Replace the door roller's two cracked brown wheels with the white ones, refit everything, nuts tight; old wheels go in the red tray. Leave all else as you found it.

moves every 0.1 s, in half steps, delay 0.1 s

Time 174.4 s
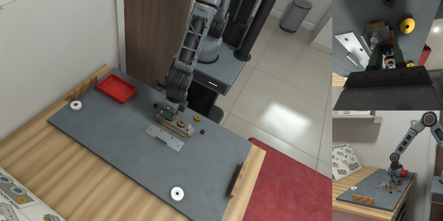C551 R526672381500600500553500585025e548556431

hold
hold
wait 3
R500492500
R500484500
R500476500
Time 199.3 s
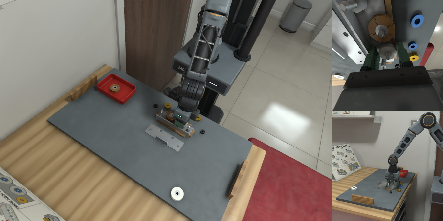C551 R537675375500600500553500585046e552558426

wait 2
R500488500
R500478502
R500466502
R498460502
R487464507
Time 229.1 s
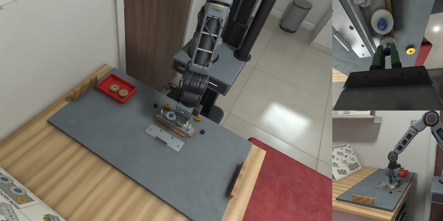C551 R538668375500600500553500585017e553555430

R500508500
R500506500
hold
hold
hold
R500506500
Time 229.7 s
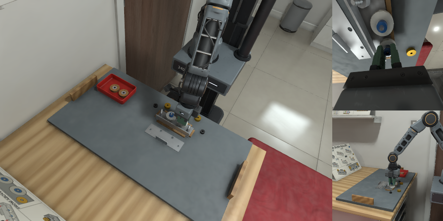C551 R538670375500600500553500585017e553556429

R500512500
R500514500
R500510500500500500510
R500504500500500500509
hold
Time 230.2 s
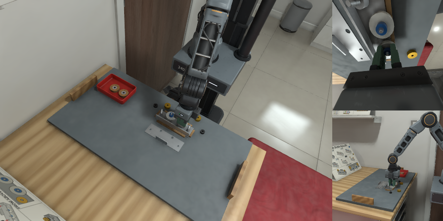C551 R538672375500600500553500585017e553557427

hold
hold
hold
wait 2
R500494500
R500486500
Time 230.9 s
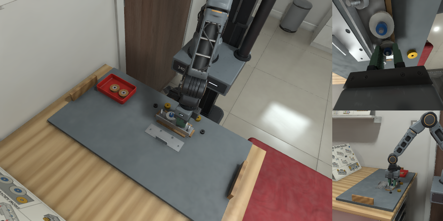C551 R538672375500600500553500585026e553557427

R500476500
R498472498500500500495
R485468487
R470472471
R447482450
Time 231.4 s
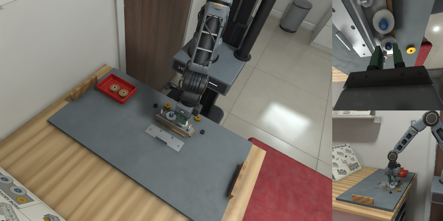C551 R536666374500600500553500585026e553555430

R429494433
R426512427500502500500
R434526434
R452532453
R472532475
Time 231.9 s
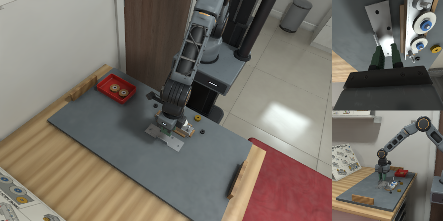C551 R521666358501600500553500585021e545565420

R490520490
hold
hold
hold
hold
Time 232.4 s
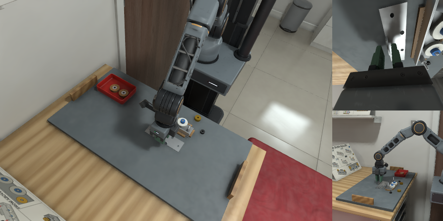C551 R517671354500600500553500585021e543569417

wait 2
R500516500
R500530500
R500530502
R500518500
hold
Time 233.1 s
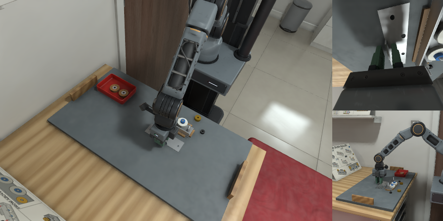C551 R517675354500600500553500585021e542571415

R500504500
hold
R500500500500500500480
R500500500
hold
hold
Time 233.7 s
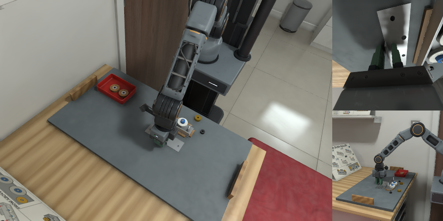C551 R517676354500600500553500585020e542572415

hold
hold
hold
hold
R503480505
R509456513
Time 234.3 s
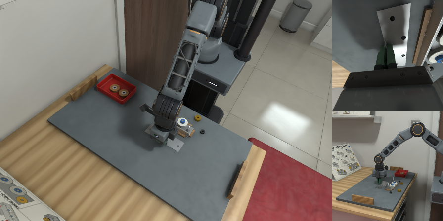C551 R517676354500600500553500585003e542572415

R521434533
R533428551
R539440560502498500500
R539460560502498500500
R528490545
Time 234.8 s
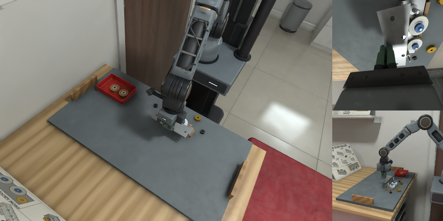C551 R523662364500600499553501585003e548559426

R516510527
R506514511
hold
hold
hold
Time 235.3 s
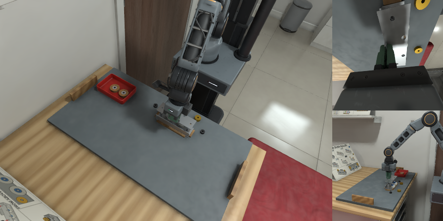C551 R527662370500600500553500585003e550556430

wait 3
R502502500
R502506500
R502508500
R500508500
R500508500
R500508500
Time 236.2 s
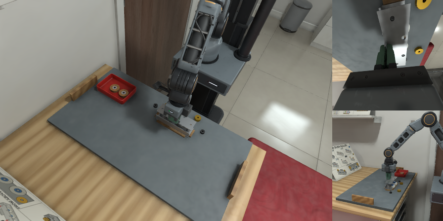C551 R527663370500600500552500585003e550556429

hold
R500502500
hold
hold
R500506500
R500512500
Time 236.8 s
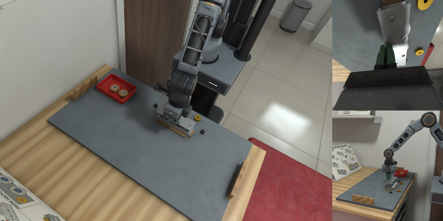C551 R527664370500600500553500585003e549557429

R500516500
R500516500
R500514500
R500510500
hold
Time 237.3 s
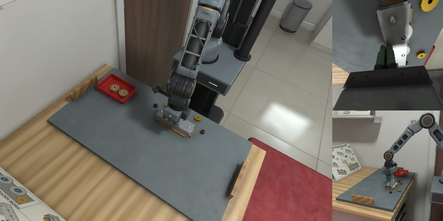C551 R527668370500600500552500585003e549558427

hold
R500500500500500500513
hold
hold
hold
hold
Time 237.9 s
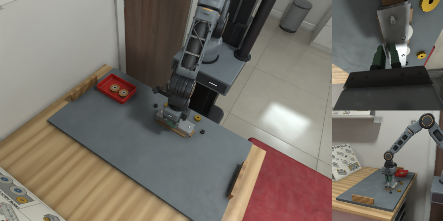C551 R527668370500600500552500585016e548558426

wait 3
R500494500
R500486500
R500476500
R504472499500500500514
R524466497
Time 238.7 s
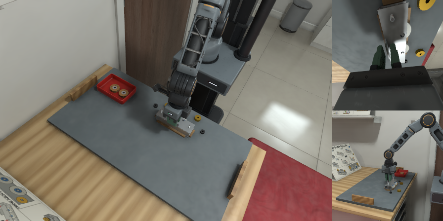C551 R527665370500600500552500585016e549557428

R550468496
R586480493
R610500490
R612528488
R596550489
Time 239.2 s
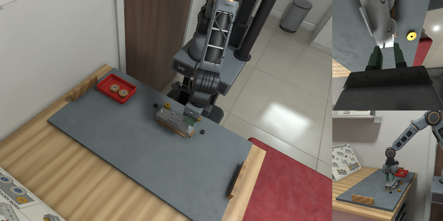C551 R547661368500600500552500585030e557554431

R562558494
R530550498
R508530500
hold
R500502500
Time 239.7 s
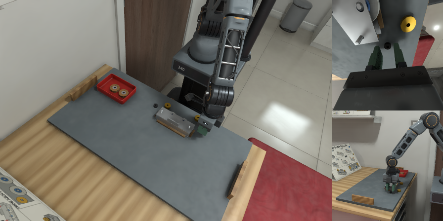C551 R558672367500600500553500585030e562558424

hold
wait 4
R500512500
R500526500
R500526500
R500518500
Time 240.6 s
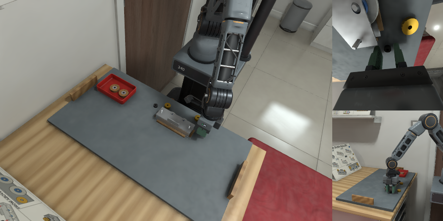C551 R558675367500600500552500585030e562560422

hold
hold
hold
R500500500500500500470
hold
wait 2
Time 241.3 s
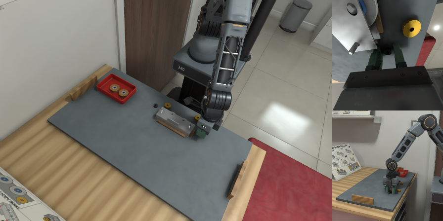C551 R558677367500600500552500585030e562561421

hold
hold
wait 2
R500498500
R498494500
R498482500
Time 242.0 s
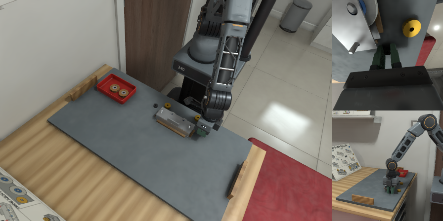C551 R558677367500600500552500585017e562561421

R494468501
R482448500
R465436499
R446440497
R436456495
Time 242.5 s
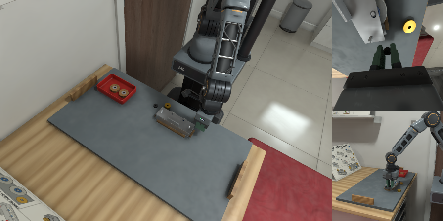C551 R552665367500600500552500585017e561556427

R448484494
R467504497
R485508499
hold
R500500500
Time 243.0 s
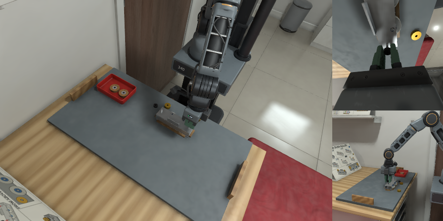C551 R543662366500600500552500585017e556556428

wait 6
R500502500
R500506500
R500508500
R500510500
R500510500
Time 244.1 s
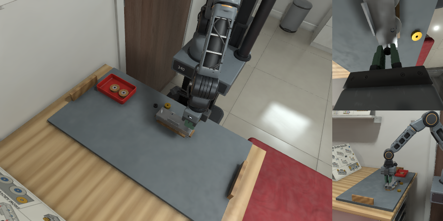C551 R543663366500600500552500585017e556556428

R500510500
hold
hold
hold
R500510500
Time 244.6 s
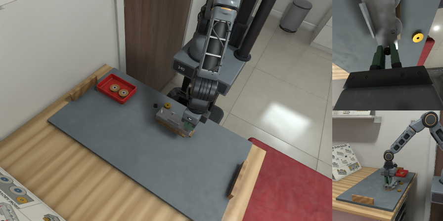C551 R543665366500600500552500585017e556557427

R500518500
R500518500
R500512500500500500510
R500506500500500500509
hold
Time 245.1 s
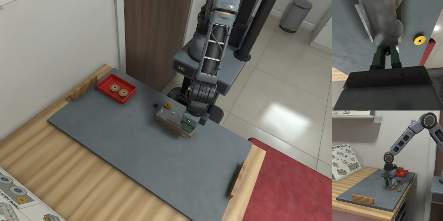C551 R543669366500600500552500585017e556558425

hold
hold
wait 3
R500492500
R500484500
R500474500
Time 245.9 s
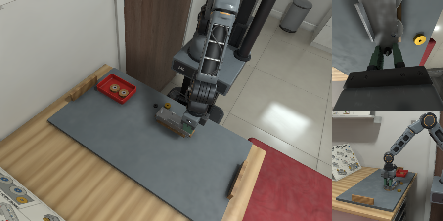C551 R543668366500600500552500585026e556558425

R496468503500500500505
R483462516
R464462536
R437472560
R416486580500502500500
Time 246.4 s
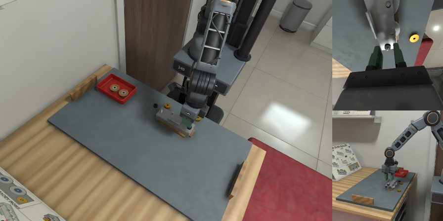C551 R539660369500600500552500585031e555554431

R410504588
R410518588
R418540580
R428558568
R454560544
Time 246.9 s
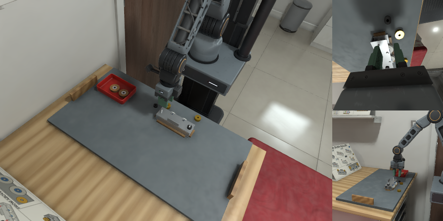C551 R517662390501600499553500585031e547550441

R478550521
R493530507
hold
hold
hold
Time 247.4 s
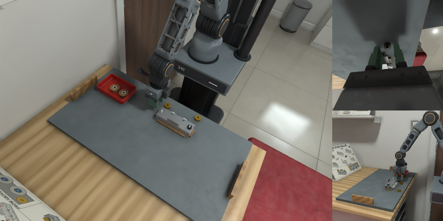C551 R511672396501600500553500585031e541554438

hold
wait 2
R498514498
R498526498
R498526500
R500518500
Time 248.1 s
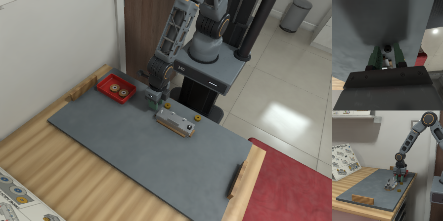C551 R511675396501600500553500585031e539555436

hold
hold
R500500500
R500500500500500500470
hold
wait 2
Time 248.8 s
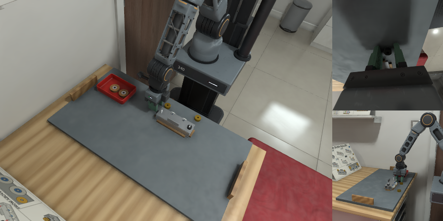C551 R511677396500600500553500585031e538556435

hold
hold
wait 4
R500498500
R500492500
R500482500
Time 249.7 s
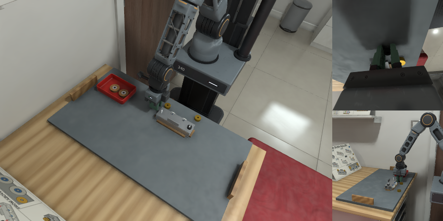C551 R511677396500600500553500585017e539556435

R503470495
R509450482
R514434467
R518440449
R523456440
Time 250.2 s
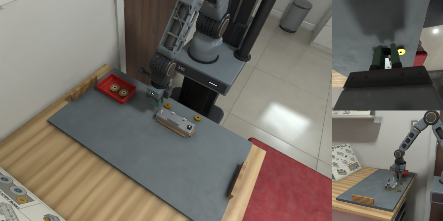C551 R512667393500600500553500585017e543552439

R521484451
R512504469
R505510487
hold
hold
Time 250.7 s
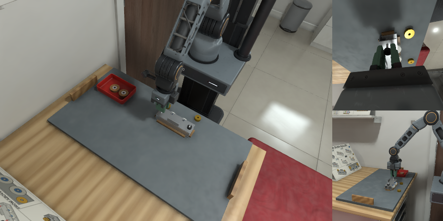C551 R516662382500600500553500585017e546553436

hold
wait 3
R500502500
R500506498
R500510498
R500510500
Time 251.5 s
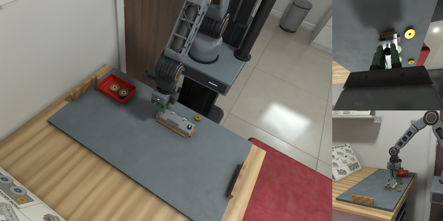C551 R516663382500600500553500585017e545553436

R500510502
R500508500
hold
hold
R500500500
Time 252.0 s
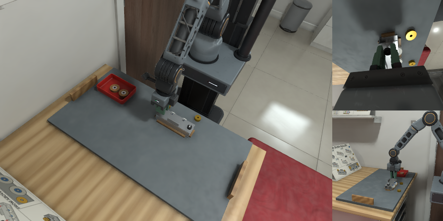C551 R516665382500600500553500585017e545554434

hold
R500502500
R500510500
R500518500
R500518500
R500514500500500500510
R500506500500500500509
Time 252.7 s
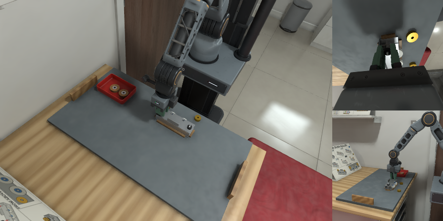C551 R516668382500600500553500585017e544555433

hold
hold
hold
hold
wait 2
R500492500
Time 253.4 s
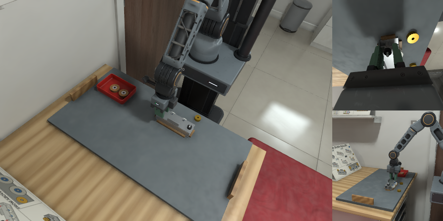C551 R516669382500600500553500585026e544556432

R500482500
R500472500
R500464502500504500512
R504450509500518500500
R510442520500536500500
